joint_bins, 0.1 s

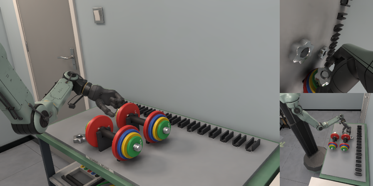R joints -71 23 78 -62 -95 -7, 444 401 86, 47 -79 -40, 77 59 -26, 43, tips 19 14 149, 19 98 150, 8 53 89, -13 48 80. Torso joints 668. Base. Camera 387 -696 554, 13 93 -33, 98 -17 -8

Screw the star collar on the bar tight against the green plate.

128 128 128 128 128 128 79 128 129 128 128 127 128 128 128 128 128 128 128 128 128 128 128
